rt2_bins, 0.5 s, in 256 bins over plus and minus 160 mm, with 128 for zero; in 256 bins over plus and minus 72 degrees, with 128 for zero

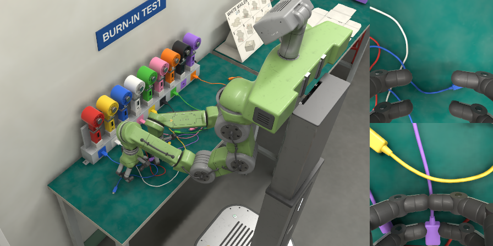R 457 155 0, 2 -4 -100, -88 48 -4, 0, tips 18 -8 128, 18 4 127, -18 15 132, -18 -13 132. L 427 339 109, 0 0 -100, 0 100 0, 38, tips 18 27 131, 18 -27 131, -18 -27 130, -18 27 130. Base. Camera -344 1065 1531, 40 -55 -73, -79 -61 3

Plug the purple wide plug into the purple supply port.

0 134 107 207 135 127 101 255 128 126 130 128 131 130 128 132 131 128 124 130 128 128 128 128 128 128 177 128 128 128 128 128 128 128 128 128 128 128 128 128 128 128
